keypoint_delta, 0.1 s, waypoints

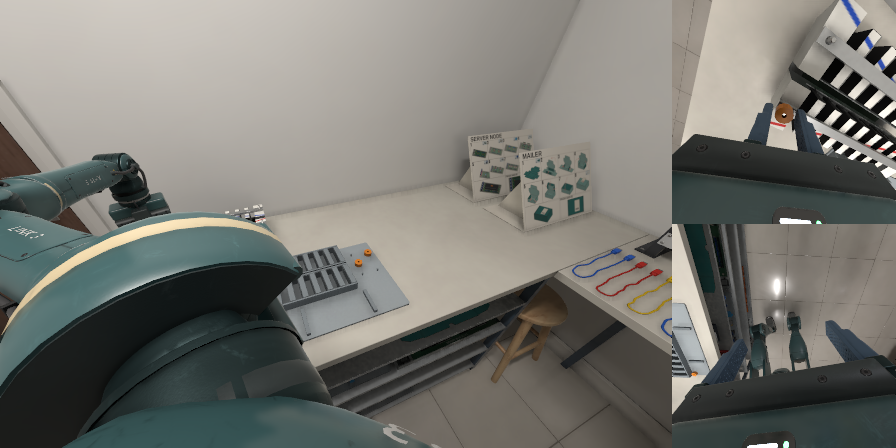R 370 226 29, 0 100 0, 59 0 -81, 110. L -499 404 488, 0 100 0, 78 0 62, 31. Base. Head 54 36. Camera 538, 0 59 81, 100 0 0

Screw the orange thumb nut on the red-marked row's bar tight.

R500500500 L500500501462500518538499479 B501500500 E499500
